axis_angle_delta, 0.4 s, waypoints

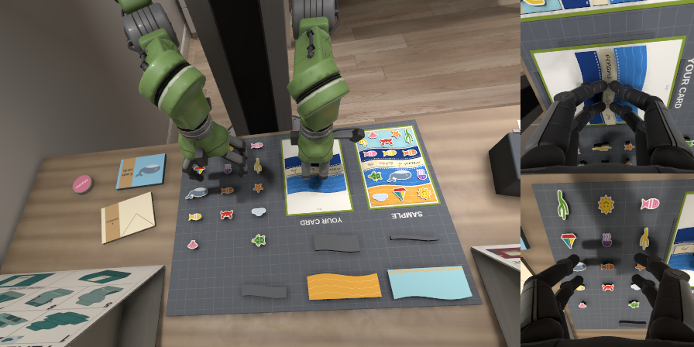R 421 -45 883, 0 0 -100, 0 100 0, 78, tips 18 -47 146, 18 47 147, -18 47 147, -18 -47 147. L 412 166 829, 0 0 -100, 99 -11 0, 2, tips 19 10 145, 18 -8 145, -18 -9 145, -18 11 146. Base. Camera 730 114 1415, -47 -11 -88, 3 99 -15

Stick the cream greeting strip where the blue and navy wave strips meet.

right gripper: 7.9; thumb: 0.0 -0.1 0.0; index: 0.0 0.0 0.0; middle: 0.0 0.0 0.0; ring: 0.0 0.0 0.0
left position: -0.1 0.0 -0.8; rotation: -0.08 -0.11 0.99 0.3; gripper: 1.1; thumb: 0.0 0.6 0.0; index: 0.0 -0.7 0.1; middle: 0.0 -0.6 0.1; ring: 0.0 0.4 0.0
base: 0.0 0.0 0.0
